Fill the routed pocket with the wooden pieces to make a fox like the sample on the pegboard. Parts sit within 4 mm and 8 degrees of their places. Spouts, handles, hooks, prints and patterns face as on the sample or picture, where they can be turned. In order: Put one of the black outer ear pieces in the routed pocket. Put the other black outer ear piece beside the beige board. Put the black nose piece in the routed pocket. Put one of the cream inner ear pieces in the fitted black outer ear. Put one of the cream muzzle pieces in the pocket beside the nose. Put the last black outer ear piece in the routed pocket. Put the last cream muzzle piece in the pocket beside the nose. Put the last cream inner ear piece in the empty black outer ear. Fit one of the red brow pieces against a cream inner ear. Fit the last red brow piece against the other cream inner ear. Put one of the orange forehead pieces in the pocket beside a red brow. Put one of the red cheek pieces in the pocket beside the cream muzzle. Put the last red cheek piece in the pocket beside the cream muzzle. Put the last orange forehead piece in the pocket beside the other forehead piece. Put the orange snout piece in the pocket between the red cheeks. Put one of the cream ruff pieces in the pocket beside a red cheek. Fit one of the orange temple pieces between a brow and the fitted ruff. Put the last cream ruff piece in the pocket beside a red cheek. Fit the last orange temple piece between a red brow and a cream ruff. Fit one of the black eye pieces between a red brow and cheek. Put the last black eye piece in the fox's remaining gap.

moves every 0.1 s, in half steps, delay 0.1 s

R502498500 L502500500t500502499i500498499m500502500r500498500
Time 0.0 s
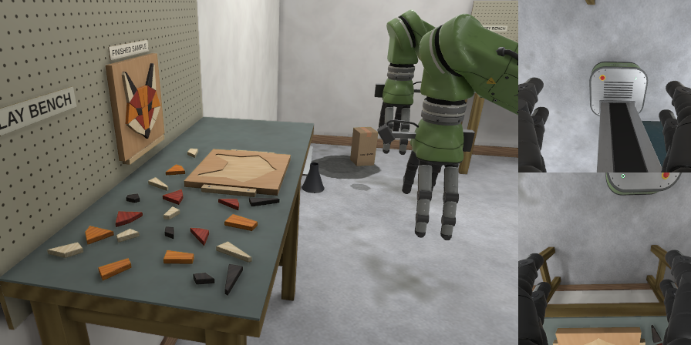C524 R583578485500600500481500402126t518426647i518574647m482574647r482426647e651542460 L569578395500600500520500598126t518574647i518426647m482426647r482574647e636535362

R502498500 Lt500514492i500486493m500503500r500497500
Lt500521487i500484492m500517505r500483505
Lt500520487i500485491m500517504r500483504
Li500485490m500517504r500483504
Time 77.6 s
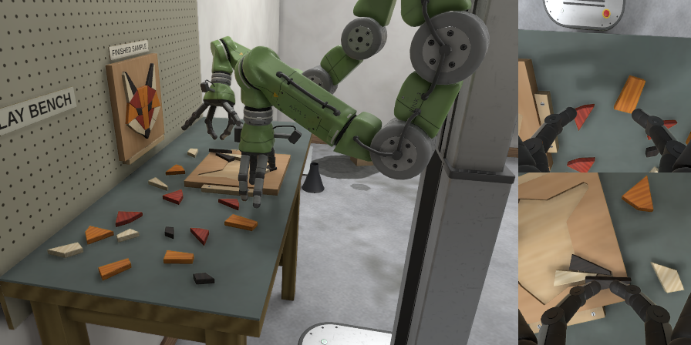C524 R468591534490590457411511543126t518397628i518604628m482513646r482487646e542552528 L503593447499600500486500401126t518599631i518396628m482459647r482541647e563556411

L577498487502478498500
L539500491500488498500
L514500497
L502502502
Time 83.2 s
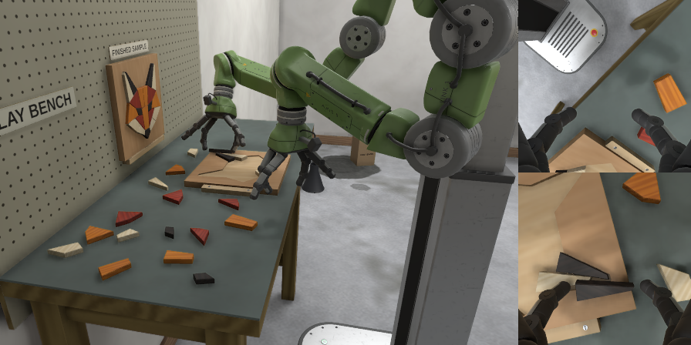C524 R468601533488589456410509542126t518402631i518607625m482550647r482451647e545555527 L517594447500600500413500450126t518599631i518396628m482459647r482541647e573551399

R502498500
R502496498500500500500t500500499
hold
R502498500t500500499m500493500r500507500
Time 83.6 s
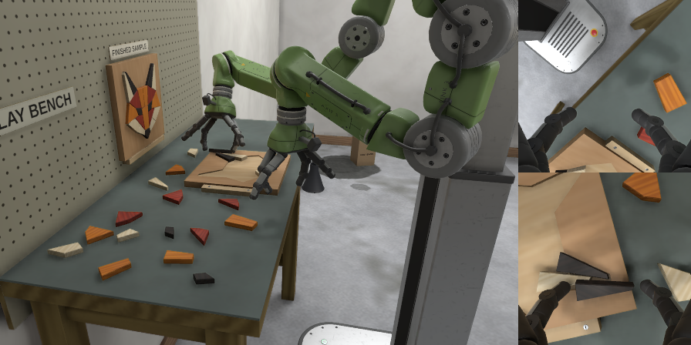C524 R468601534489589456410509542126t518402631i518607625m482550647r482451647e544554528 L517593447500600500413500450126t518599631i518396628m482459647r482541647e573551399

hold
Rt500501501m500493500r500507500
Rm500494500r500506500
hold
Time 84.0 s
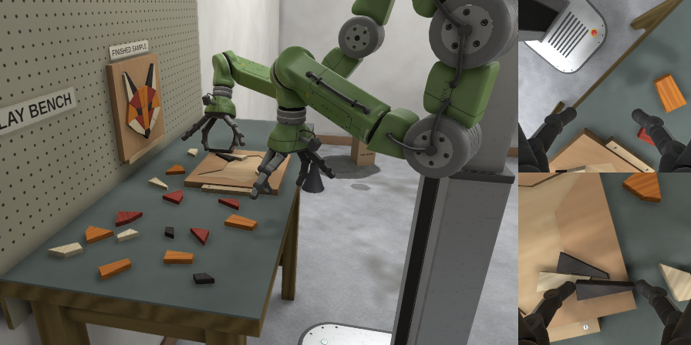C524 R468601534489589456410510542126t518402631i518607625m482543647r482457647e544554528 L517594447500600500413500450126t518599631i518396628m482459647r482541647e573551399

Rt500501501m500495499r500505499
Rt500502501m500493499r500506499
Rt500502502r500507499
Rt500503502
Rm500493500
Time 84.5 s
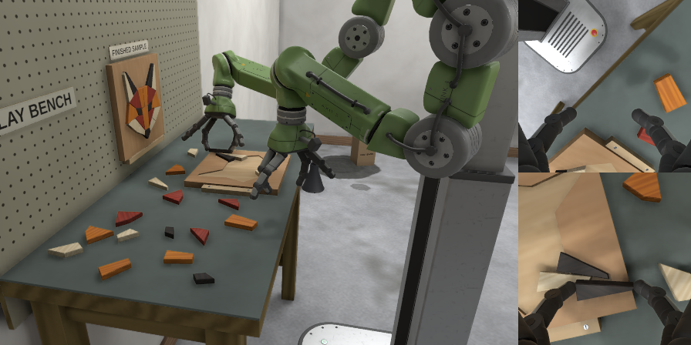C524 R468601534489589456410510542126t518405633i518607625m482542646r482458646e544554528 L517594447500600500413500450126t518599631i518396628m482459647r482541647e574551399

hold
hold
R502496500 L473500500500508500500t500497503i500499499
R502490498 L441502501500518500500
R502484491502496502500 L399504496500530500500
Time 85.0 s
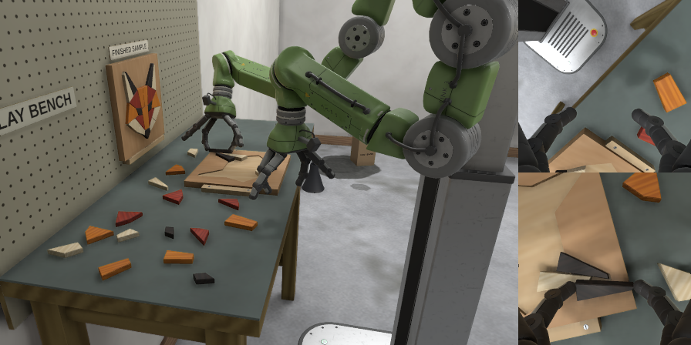C524 R468600534489589456410509542126t518407634i518607625m482542647r482458646e544554528 L515594447500600500412500452126t518598631i518396628m482459647r482541647e573551400

R501482477509490502500 L374504485500542502500t500500501
R503480442522474507500 L382504459500552502500t500501500
R505480405533456509500 L404504438500558502500t500502499
R509484375543440509500 L402506436500560502500t500504497
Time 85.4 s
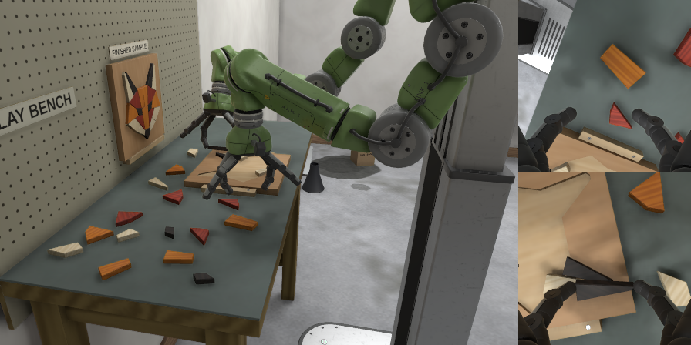C524 R468597529490592462407505535126t518407634i518607625m482542647r482458646e545555525 L492595444501600500403501477126t518597634i518396627m482459647r482541647e560552413

R509492367546434506500 L381506447500560502500t500504496
R507502377542438503500 L365506455498560502500t500504497
R504506399533448499500 L360506460499560504500t500502498
R504508427522464497500 L360506462499558504500
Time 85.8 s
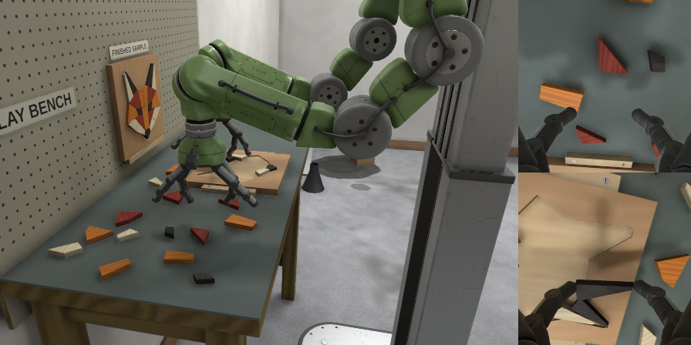C524 R470596504496599489400495492126t518407634i518607625m482542647r482458646e546555512 L469596433501600500402501520126t518601630i518396627m482459647r482541647e542549418

R504506452514476497500 L365504463501558504500t500501499
R505502476506488499500 L379502464500554502500t500501499
L396502468499548504500
L423500478499534504500
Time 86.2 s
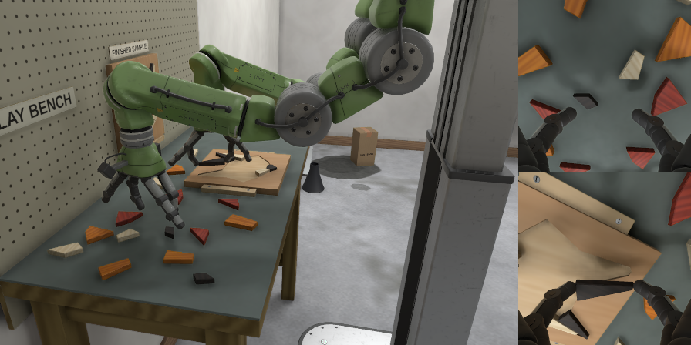C524 R470597493499600501404500472126t518407634i518607625m482542647r482458646e544554507 L441598425502600501418501557126t518603629i518396627m482459647r482541647e517543419

L450500487499522504500
L476500495500512502500t500499501
hold
hold
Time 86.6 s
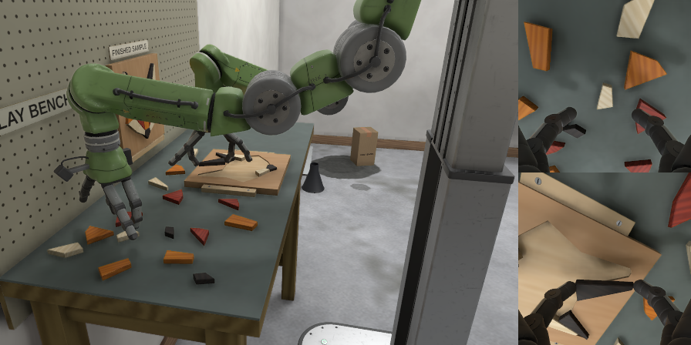C524 R470597493499600501404499472126t518407634i518607625m482542647r482458646e544554507 L429599421501600500429501571126t518603629i518395627m482459647r482541647e506539418

L502498502
L500498502498500502500m500507500r500494500
hold
L502498502r500494500
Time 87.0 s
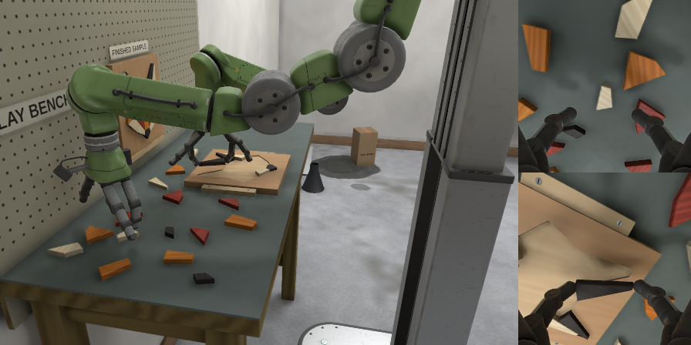C524 R470597493499600501404499472126t518407634i518607625m482542647r482458646e544554507 L429598421500600500430500571126t518602630i518395627m482460647r482540647e506539418

Lm500506500r500494500
Lm500506500r500495500
Lm500506500r500495500
Lm500506500r500495500
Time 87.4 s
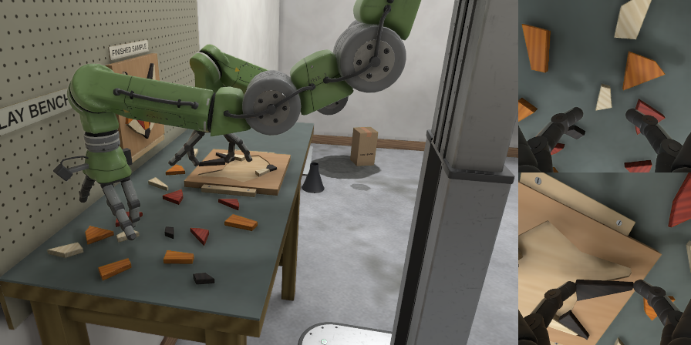C524 R470597493499600501404499472126t518407634i518607625m482542647r482458646e544554507 L429598421500600500430500571126t518602630i518395627m482468647r482533647e506539418

Lm500506500r500495500
Lt500501499r500495500
Lr500496500
hold
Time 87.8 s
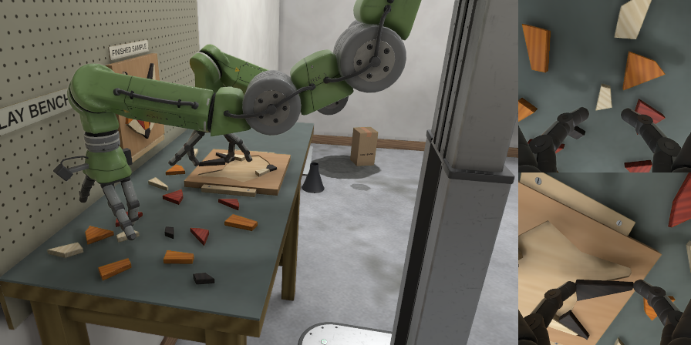C524 R470597493499600501404499472126t518407634i518607625m482542647r482458646e544554507 L429598421500600500430500571126t518602630i518395627m482475647r482527647e506539418

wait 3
L502498502t500499501
hold
hold
R500508502
R501518504 Lt500501500
R503522503 L502498502
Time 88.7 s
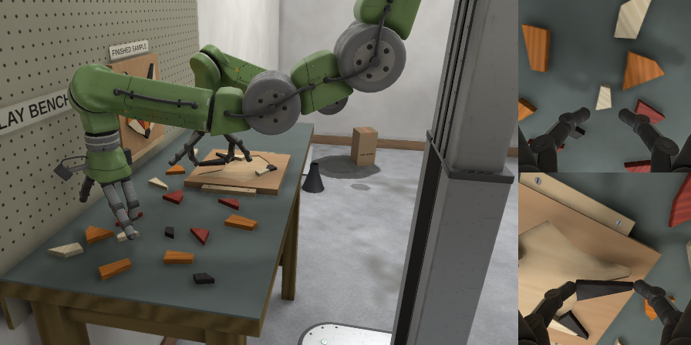C524 R470598493499600501404499472126t518407634i518607625m482542647r482458646e544554507 L429598421500600500430500571126t518602630i518395627m482476647r482525647e506539418

R502520502 L502500502t500502499
R502516502 L503512503500504500500t500502498
R504514501 L503528503500506500500
R502510502 L503538503500506500500t500501499
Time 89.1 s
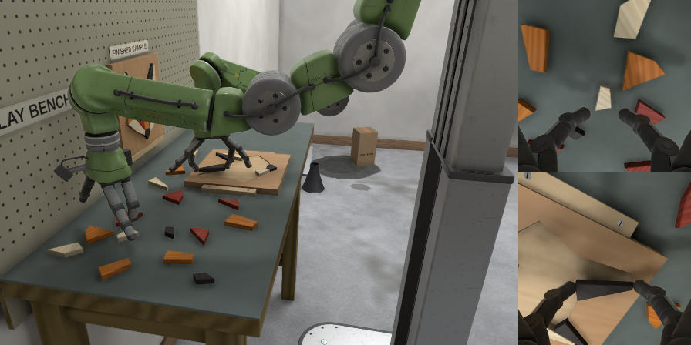C524 R470602493499600501404499472126t518407634i518607625m482542647r482458646e545555507 L429599421500600500430500572126t518603628i518395627m482476647r482525647e506539418

R498504502 L500538502
R497500503 L502528500
L502516500t500499501
L502506500
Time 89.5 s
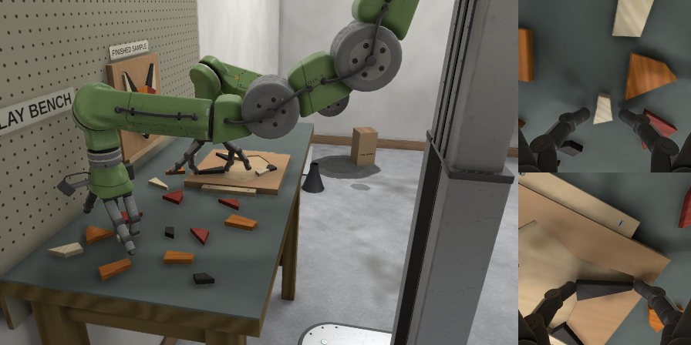C524 R469604494499600501404499472126t518407634i518607625m482542647r482458646e545555507 L429607422500600500432500574126t518604628i518396627m482476647r482525647e506541418

hold
hold
hold
Rt500502502m500507500r500493500
L502498502
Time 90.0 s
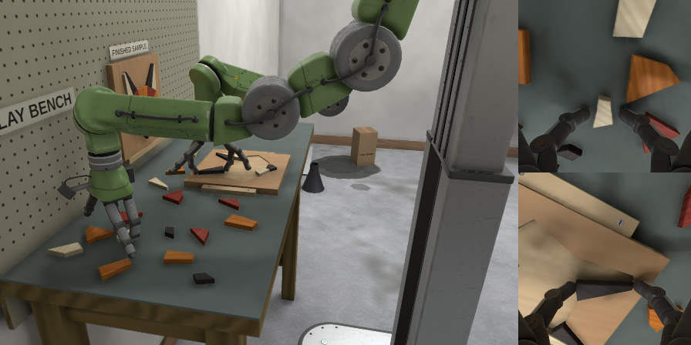C524 R469604494499600501404499472126t518407634i518607625m482542647r482458646e545555507 L429608422500600500432500574126t518603629i518395627m482476647r482525647e506541418

Rt500501501m500507500r500493500
Rt500499500
Rm500501500r500499500
Rt500498499m500499500r500501500
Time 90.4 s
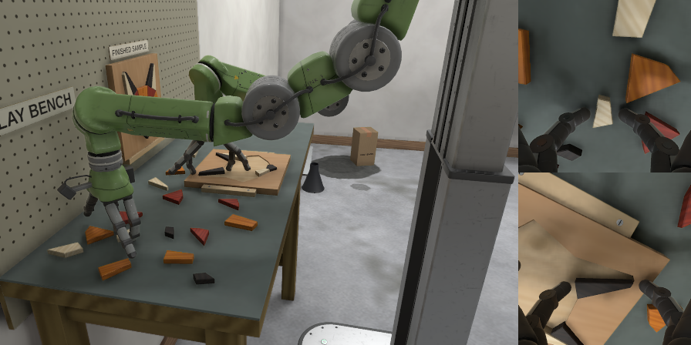C524 R469604494499600501404499472126t518407636i518607625m482549647r482451647e545555507 L429608422500600500432500574126t518603629i518395627m482476647r482525647e506541418

Rt500497498
Rt500497497
Rt500497498
Rt500498498
Rt500499499
Rt500499499
Lt500500499m500504500r500496500
Rt500501500 Lm500503501r500497501
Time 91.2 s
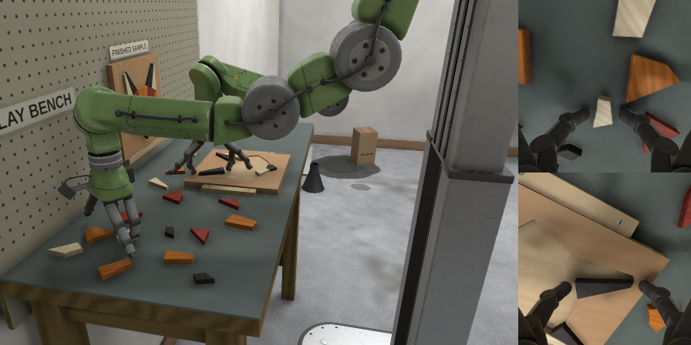C524 R469604494499600501404499472126t518402632i518607625m482548647r482452647e545555507 L429608422500600500432500574126t518603629i518395627m482476647r482525647e506541418

Rt500500499 Lt500500499m500503501r500497501
Rt500501500 Lt500498501m500504500r500497500
Rt500501501 Lt500498502m500505499r500495500
Lt500497502m500505499
Lt500497503m500505500r500495500
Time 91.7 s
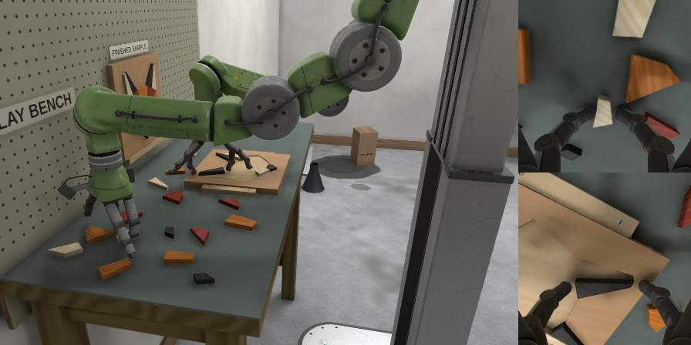C524 R469604494499600501404499472126t518403632i518607625m482548647r482452647e545555507 L429608422500600500432500574126t518602629i518395627m482481647r482520647e506541418

Lm500505500r500495499
Lt500498502r500494499
Lm500506498r500493498
Lm500507498
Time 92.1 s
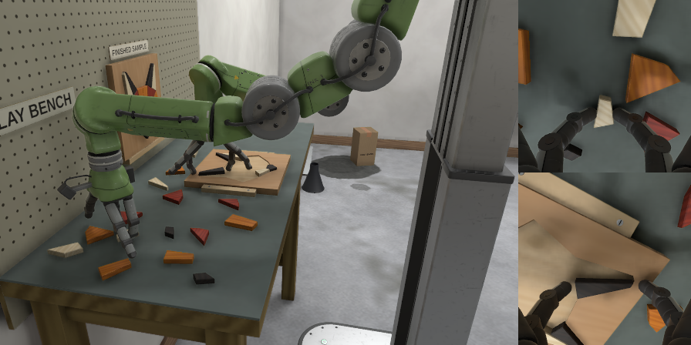C524 R469604494499600501404499472126t518404633i518607625m482548647r482452647e545555507 L429608422500600500432500574126t518599632i518395627m482484648r482517648e506541418

Lr500493498
Lt500500501
R500498502 L502496502
R500492502 L502486502
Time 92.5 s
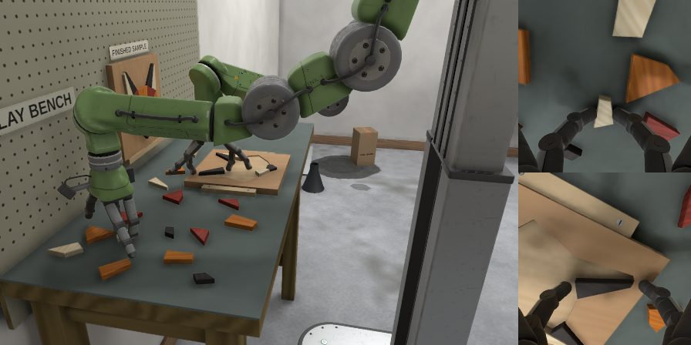C524 R469604494499600501404499472126t518404633i518607625m482548647r482452647e545555507 L429608422500600500432500574126t518598632i518395627m482484648r482516648e506541418

R502482502 L504474501
R506472507500498500500 L508460506500498500500
R513466520500496500500 L516452517500494500500
R532468552500490500500 L544456548500482500500
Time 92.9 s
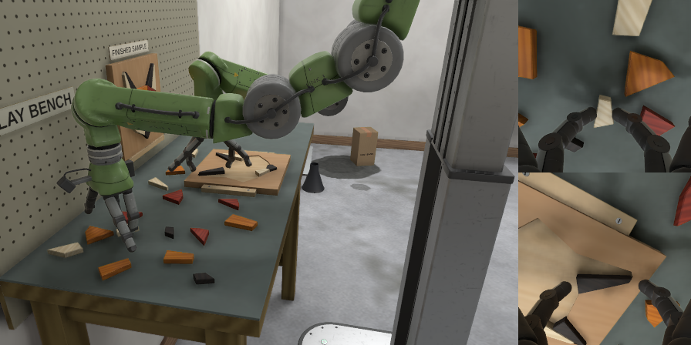C524 R469601494499600501404499472126t518404633i518607625m482548647r482452647e544555507 L429604422500600500432500573126t518598633i518395627m482484648r482516648e507540418

R550474587500482500500 L571464580500468500500
R565482615500476500500 L594476606500458500500
R569488626500474500500 L602484616500452500500
R569494626502474498500 L604494616500452498500
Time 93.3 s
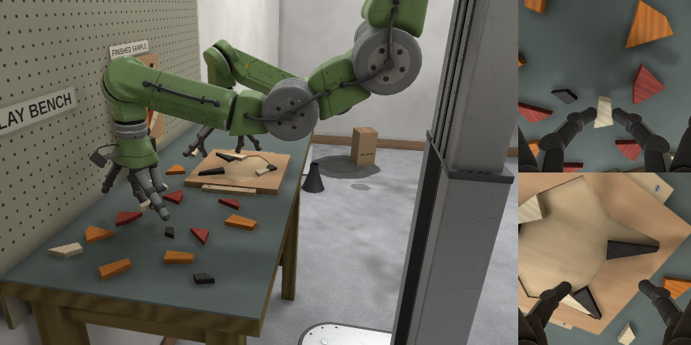C524 R478595510499600500408499461126t518404633i518607625m482548647r482452647e553555512 L441596436499600500419499559126t518598633i518395627m482484648r482516648e518543423

R566498620502476498500 L599498611502454498500
R563502617502476498500 L596500608502454498500
R563502617502476498500 L596502606502454498500
R566502618503476497500 L596502608502454498500
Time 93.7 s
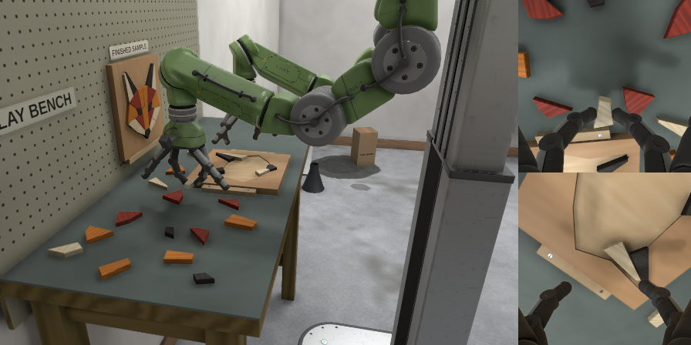C524 R491594534499600499416498446126t518404633i518607625m482548647r482452647e563555516 L461595459499600500404499529126t518598633i518395627m482484648r482516648e531548427

R565504617504476499500 L596502610502456498500
R561506605502478500500 L596502610502456498500
R552504593502480500500 L596502608502456500500
R538502569502486498500e499488513 L596504608502454500500
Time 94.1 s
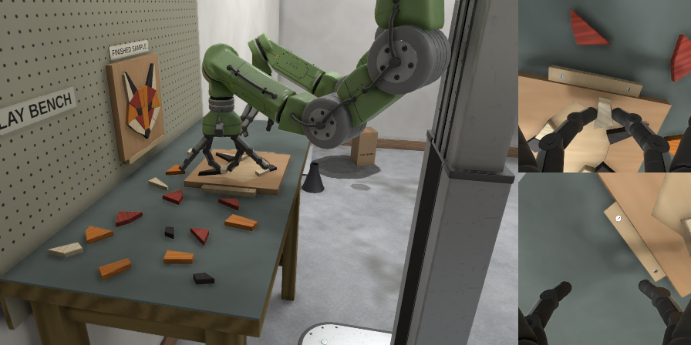C524 R504595557499600499426499432126t518404633i518607625m482548647r482452647e567554518 L481595481499600499400499498126t518598633i518395627m482485648r482516648e537550431

R525502546502490498500e498490509 L593506604502456500500
R513500522e499494504 L587506595502460498500
R505500505502498500500e502498500 L576506583502464498500
R502498498 L557502563502474500500
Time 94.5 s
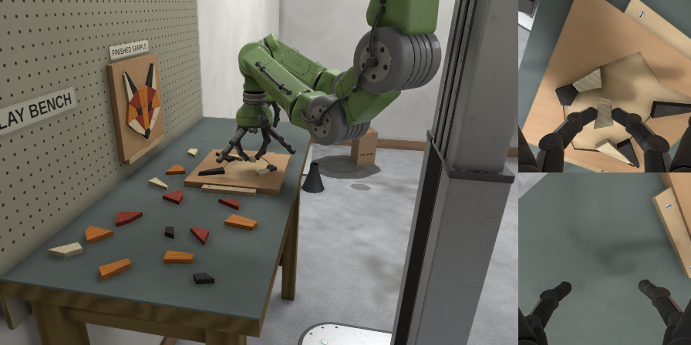C524 R509596568500600499432499427126t518404633i518607625m482548647r482452647e566552520 L499597502499600499405499468126t518598633i518395627m482485648r482516648e539552439

L540502540502482500500
L520500518
hold
hold
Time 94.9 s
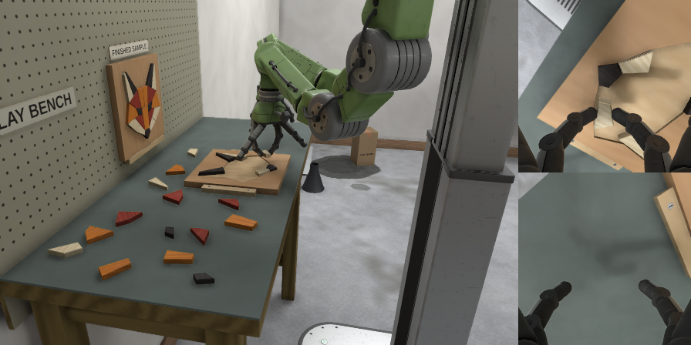C524 R510596569500600500432500427126t518404633i518607625m482548647r482452647e566552520 L508597512499600499411499454126t518598633i518395627m482485648r482516648e540552444

R502498498 L500498498502500500500
hold
hold
hold
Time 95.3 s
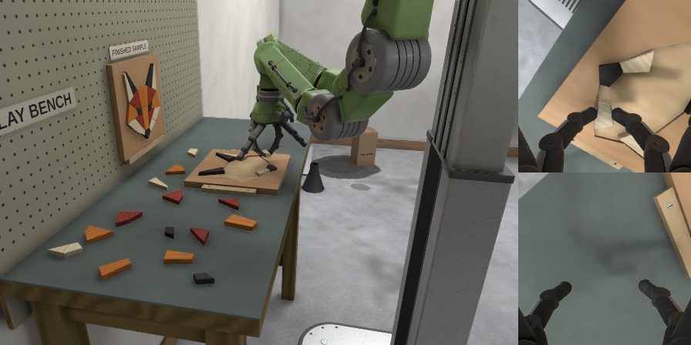C524 R510596568500600500432500427126t518404633i518607625m482548647r482452647e566552520 L508597512500600500411500454126t518598633i518395627m482485648r482516648e540552444

hold
R501498496
L501500496
R501498496
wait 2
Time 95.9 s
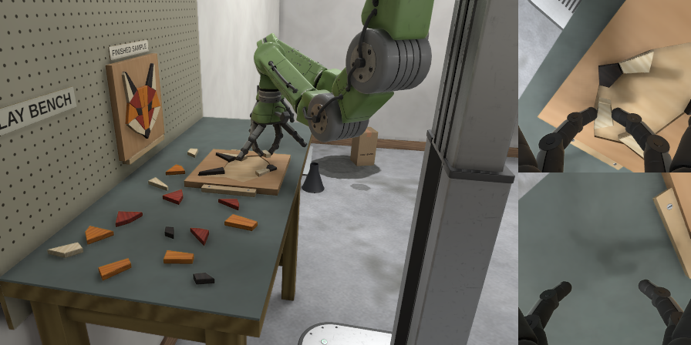C524 R509596568500600500432500427126t518404633i518607625m482548647r482452647e566552520 L508597512500600500411500454126t518598633i518395627m482485648r482516648e540552444

hold
L501508496502504502500
L503518493504506501500
L503524493504506501500
L503522495
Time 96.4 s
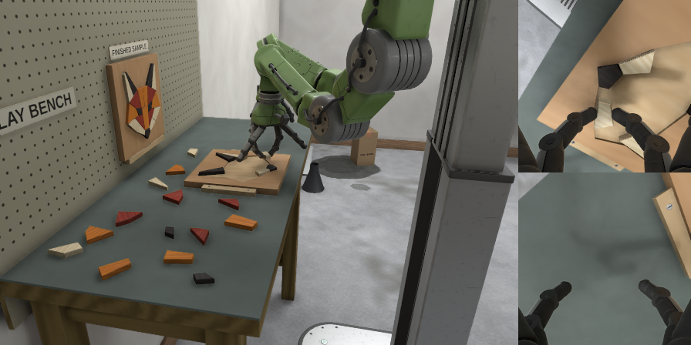C524 R509596568500600500432500427126t518404633i518607625m482548647r482452647e566552520 L508599511499600501410500456126t518598633i518395627m482485648r482516648e541553443

L501518496
L502514498
L502508498
L505504497
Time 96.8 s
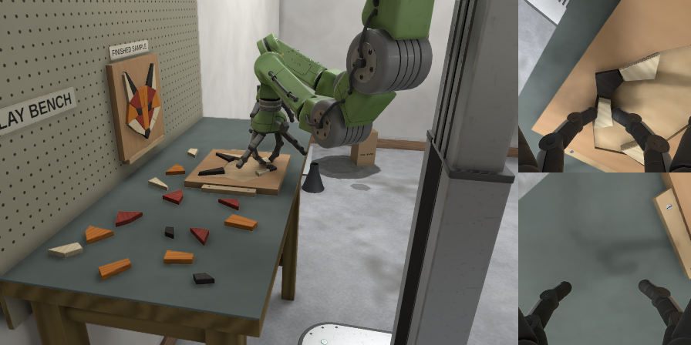C524 R509596568500600500432500427126t518404633i518607625m482548647r482452647e566552520 L508603511499600502409500458126t518598633i518395627m482485648r482516648e541555441

hold
L507500496
hold
hold
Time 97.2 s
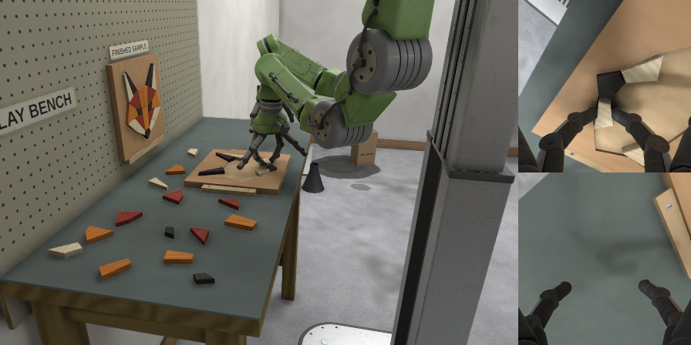C524 R509596568500600500432500427126t518404633i518607625m482548647r482452647e566552520 L508604511499600502409500458126t518598633i518395627m482485648r482516648e542555441

hold
Lt500507494m500496500r500504500
hold
Lr500504500
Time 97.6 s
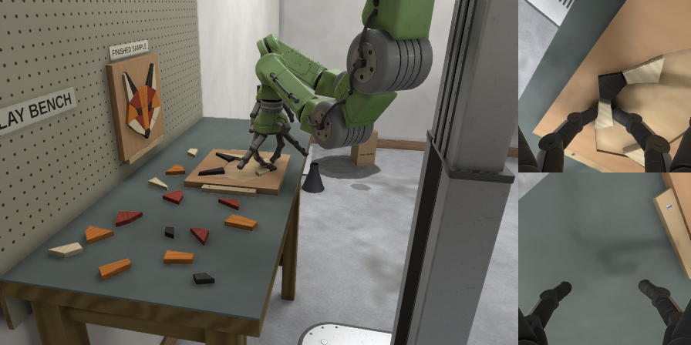C524 R509596568500600500432500427126t518404633i518607625m482548647r482452647e566552520 L509604511499600502409500458126t518601630i518395627m482484647r482518648e542555441

Lm500495500r500505500
Lm500495501r500506501
Lm500494501r500506501
Lm500493502r500506501
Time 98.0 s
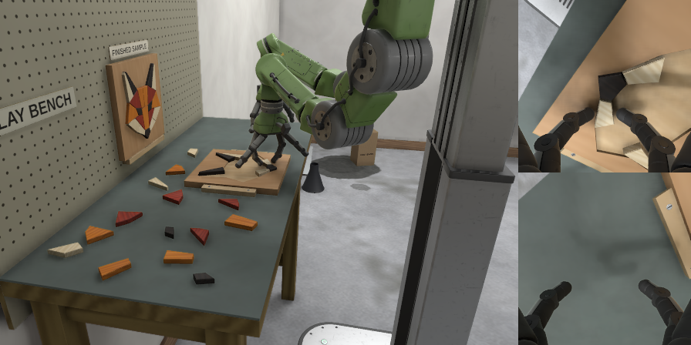C524 R509596568500600500432500427126t518404633i518607625m482548647r482452647e566552520 L509604511499600502409500458126t518605627i518395627m482480647r482523648e542555441

Lm500493501r500505500
Lt500499501m500493502r500505500
Lm500493502r500505500
Lm500493501r500505500
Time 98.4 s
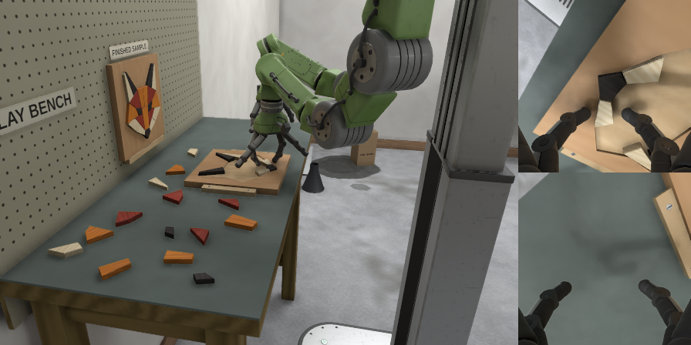C524 R509596568500600500432500427126t518404633i518607625m482548647r482452647e566552520 L508604511499600502409500458126t518604627i518395627m482476648r482529649e542555441

Lr500505500
Rt500497498i500498502 Lt500498501i500501500m500488500r500508499
L502494498m500488500
R499498496i500498502 L501486496t500498501i500501500m500487500
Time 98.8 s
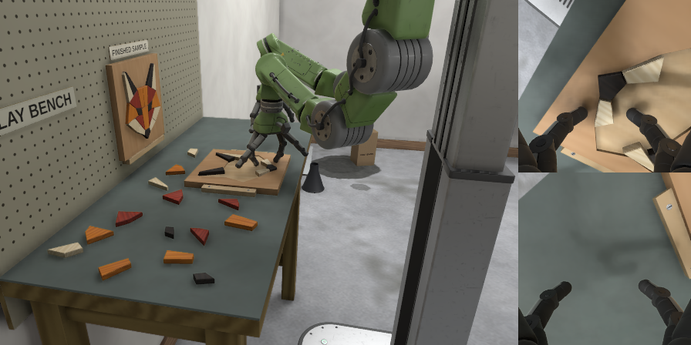C524 R509596568500600500432500427126t518403632i518606626m482548647r482452647e566552520 L508604511499600502409500458126t518603629i518397628m482470648r482536648e542555441

R488498484i500498502 L496476493t500498501m500489499r500503500
R475500469 L484470483t500498501i500499500r500502499
R456500448 L453468457500502500500i500499500m500497499
R439500430 L420474428498506500500m500501499
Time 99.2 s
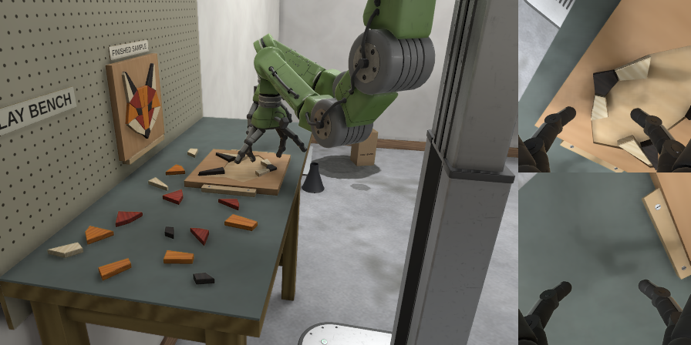C524 R506596564500600500432500427126t518401631i518604628m482548647r482452647e566552520 L506599509499600502409500458126t518600630i518396627m482458648r482540647e541554440

R423500415 L397484406498508500500t500499501
R415502404 L387490398498508500500r500501500
R410500401i500500499 L387494398498506500500
R413500403 L392496401498506500500
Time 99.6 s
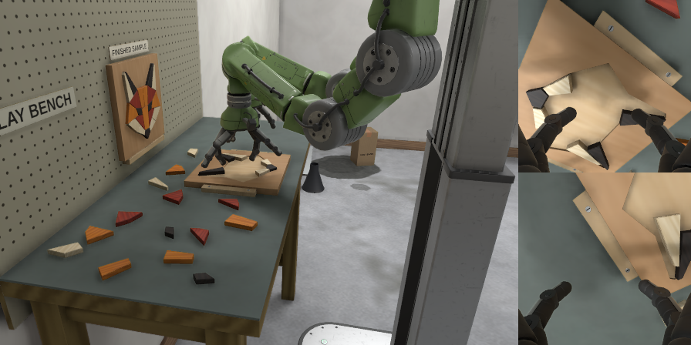C524 R490597547501600500432501427126t518401631i518603628m482548647r482452647e560553519 L485596490500600502407500463126t518599631i518397628m482459647r482540647e537553435

R413500403i500500499 L394498403498506500500
R413500403 L395500405498508500500
R412500401i500501500 L392502403498508502500
R413500403i500501500 L392502403498506502500
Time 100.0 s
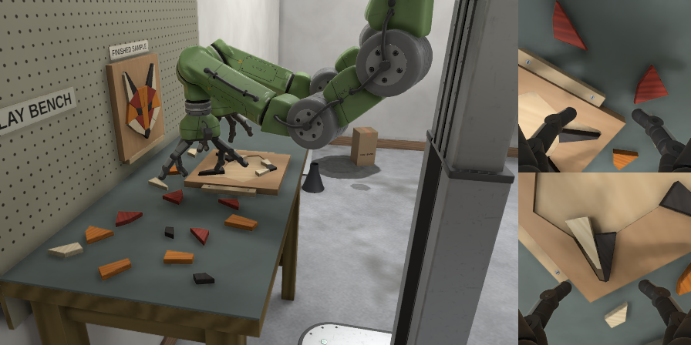C524 R471597527501600500432501427126t518401631i518603628m482548647r482452647e547552517 L463596471501600502405501467126t518599631i518397628m482459647r482541647e529551432

R413500403 L392504403497506503500
R411500403 L395506405497506503500
R411500403 L403506413498506502500
R413498405 L418506426498506502500
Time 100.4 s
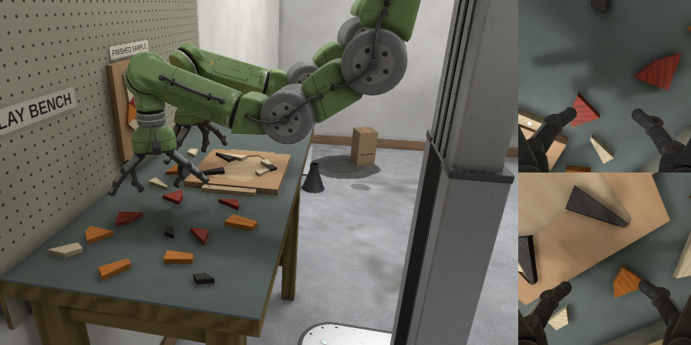C524 R453598507501600501432501427126t518401631i518604628m482548647r482452647e531547511 L441597451500600501404501471126t518599631i518397628m482459647r482541647e516547429

R421498413 L441504446
R432498425 L461502464498502502500
R451498447 L482500484
R470496466
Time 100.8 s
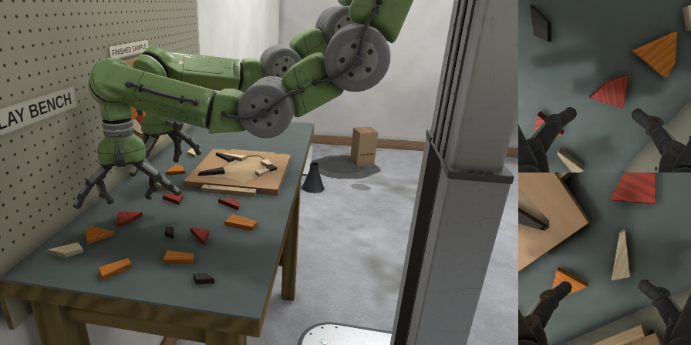C524 R437598490501600501432501427126t518401631i518604628m482548647r482452647e515536503 L429598441500600500403500474126t518599631i518397628m482459647r482541647e506543426

R487498487
hold
hold
hold
